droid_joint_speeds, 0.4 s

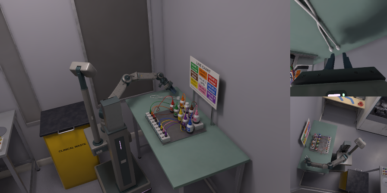R joints 49 66 -58 61 13 49 -117, 130 -733 61, -55 -44 -71, 63 -78 0, 25. Torso joints 427. Base. Camera -1606 340 1295, 78 -33 -53, -44 -89 -9

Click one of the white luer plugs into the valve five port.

[0.03, -0.05, 0.09, 0.24, 0.10, -0.43, -0.37, 0.77, 0.000, 0.000, 0.000, 0.000]
